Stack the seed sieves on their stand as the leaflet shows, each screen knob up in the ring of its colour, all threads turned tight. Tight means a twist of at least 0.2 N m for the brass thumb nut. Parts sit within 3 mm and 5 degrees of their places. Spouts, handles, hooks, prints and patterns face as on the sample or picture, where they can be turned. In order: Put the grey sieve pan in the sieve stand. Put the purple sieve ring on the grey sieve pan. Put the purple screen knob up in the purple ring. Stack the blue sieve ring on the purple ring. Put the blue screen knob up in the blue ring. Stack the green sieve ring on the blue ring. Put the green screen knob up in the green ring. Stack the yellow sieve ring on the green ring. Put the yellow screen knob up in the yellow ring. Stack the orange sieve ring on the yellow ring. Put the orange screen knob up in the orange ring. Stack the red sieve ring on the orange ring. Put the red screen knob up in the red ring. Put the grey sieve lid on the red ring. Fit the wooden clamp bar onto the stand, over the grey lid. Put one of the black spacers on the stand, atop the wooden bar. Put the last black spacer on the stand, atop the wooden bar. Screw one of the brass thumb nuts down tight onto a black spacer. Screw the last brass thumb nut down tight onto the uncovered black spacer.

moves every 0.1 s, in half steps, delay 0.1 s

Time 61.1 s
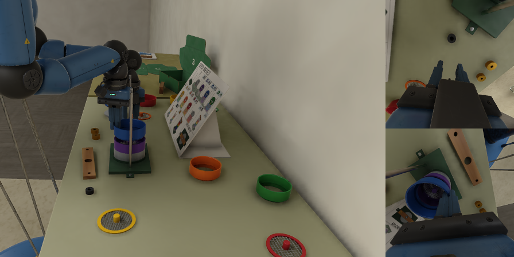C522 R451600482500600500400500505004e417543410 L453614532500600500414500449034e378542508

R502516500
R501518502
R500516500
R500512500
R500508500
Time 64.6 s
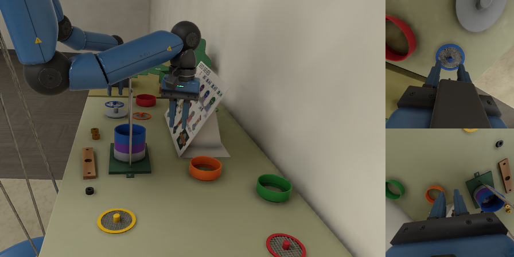C522 R500580450499600501400499505022e431542416 L420613610500600500414500449042e386534541

hold
L500518500
L498538500
L498540500
L500534500500498498460
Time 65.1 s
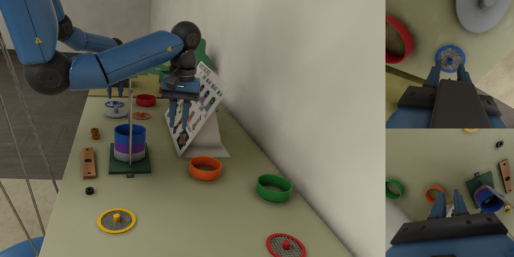C522 R500580450499600500400499505022e431542416 L420619610500600500414500449042e387532543

L500524500500498498460
L500514500500500500460
hold
L500500500500500500465
hold
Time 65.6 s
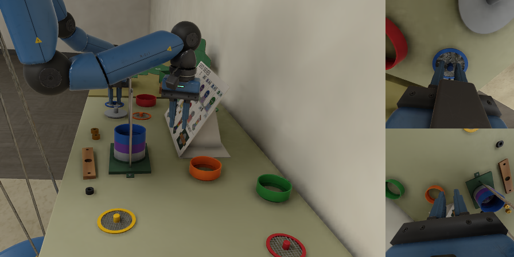C522 R500580450499600500400499505022e431542416 L420623610500600500415500448015e388531545

hold
hold
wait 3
L499482498
L499460496
L502442484
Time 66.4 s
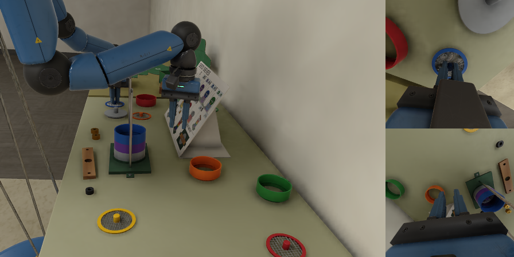C522 R500580450499600500400499505022e431542416 L420621610500600500415500448014e386533543

L505434464500498500500
L508440436
L510454412500496500500
L511468400
L512478396498498501500
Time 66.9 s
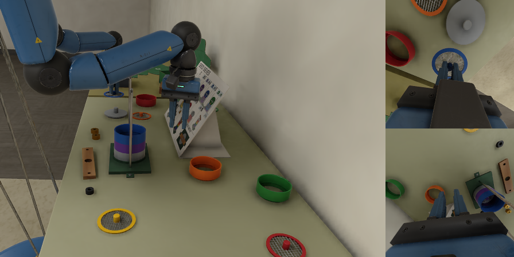C522 R500580450499600500400499505022e431542416 L422606594501600501416501446014e379540523

L512484394498496501500
L512486394
L512486396498498500500
L512484396500496500500
L512484394500496500500
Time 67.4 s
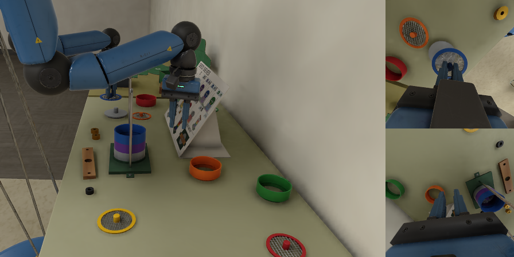C522 R500580450499600500400499505022e431542416 L426601565500600501417500444014e369543506

L512486394
L512488394498496500500
L512488396
L512488396498496500500
L512488394
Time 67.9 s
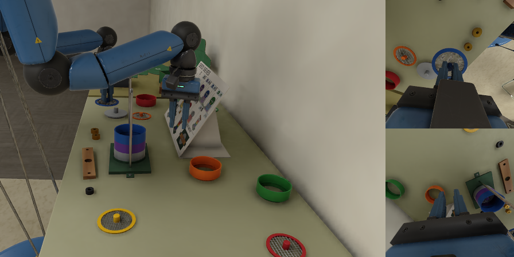C522 R500580450499600500400499505022e431542416 L430597536500600501419500441014e357542500

L512486394498498500500
L514486394498496500500
L516486395498496500500
L520484396498496500500
L528486398498496500500
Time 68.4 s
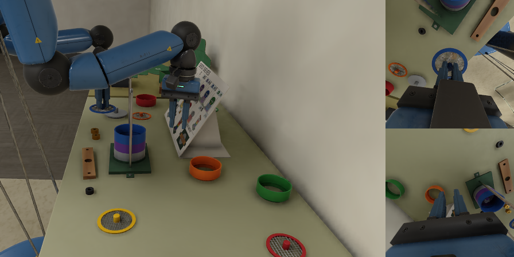C522 R500580450499600500400499505022e431542416 L433593507500600501421501439014e354542505

L536486400498496500500
L550486408498496501500
L567486422498494501500
L588490446498494500500
L596498471500494500500
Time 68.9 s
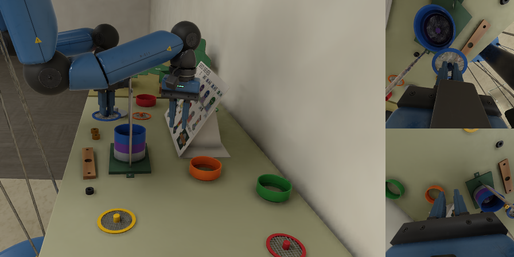C522 R500580450499600500400499505022e431542416 L447589484500600500424500435014e374543503

L575516490
L548530500499496498500
L522526502
L506514501
L500506500
